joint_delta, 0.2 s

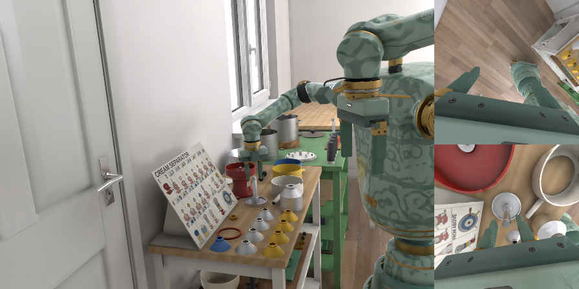R joints 102 83 -115 104 -118 82 -93, 402 -478 118, -1 0 -100, -100 -1 1, 40. L joints 9 138 5 111 164 -91 45, 390 380 424, 0 0 -100, 0 -100 0, 110. Torso joints 285. Base. Camera 769 1093 662, -14 -96 -24, -98 16 -8

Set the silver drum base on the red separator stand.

R470488493486509453520500 B500500500
